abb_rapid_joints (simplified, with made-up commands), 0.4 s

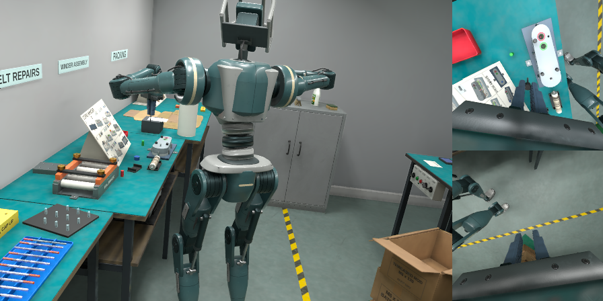R joints 114 76 -112 129 -85 88 -8, 339 -299 245, 0 0 -100, 87 -50 0, 22. L joints 70 41 -65 90 -105 101 -14, 508 226 198, 0 0 -100, -85 -53 0, 12. Torso joints 457. Base. Camera -1367 730 644, 85 -43 -30, -42 -90 12
T_ROB_R: MoveAbsJ [113.9,75.5,-111.7,129.2,-84.7,87.5,-7.7], v10, fine, tool0;
T_ROB_R: g_MoveTo 21.9;
T_ROB_L: MoveAbsJ [69.9,41.0,-65.4,90.0,-105.1,100.9,-13.7], v10, fine, tool0;
T_ROB_L: g_MoveTo 12.1;
Set_torso [457.1];
Set_base [0.0,0.0,0.0];

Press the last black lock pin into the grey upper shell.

T_ROB_L: MoveAbsJ [68.2,27.3,-69.8,81.0,-110.6,96.2,-8.3], v300, fine, tool0;
T_ROB_L: g_MoveTo 7.5;
Set_base [0.1,-0.1,0.0];
